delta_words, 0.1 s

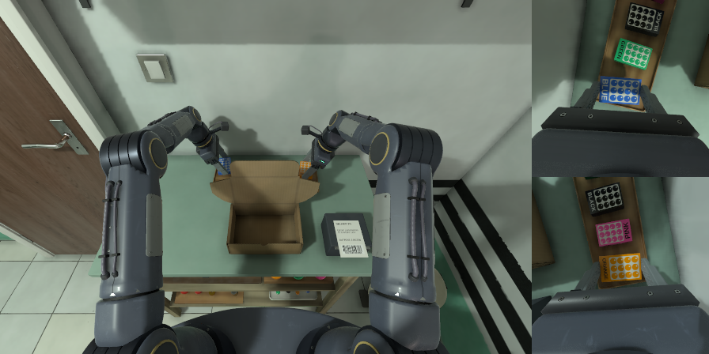R 148 659 595, -38 92 6, 16 0 99, 74. L -155 660 616, 38 92 5, 13 0 -99, 74. Base. Head 0 50. Camera 726, 0 77 64, 100 0 0

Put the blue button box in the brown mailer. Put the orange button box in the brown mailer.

R right 15 up 39 near 11 ccw 1 close 2 L left 27 up 24 near 32 cw 1 close 2 B500500500
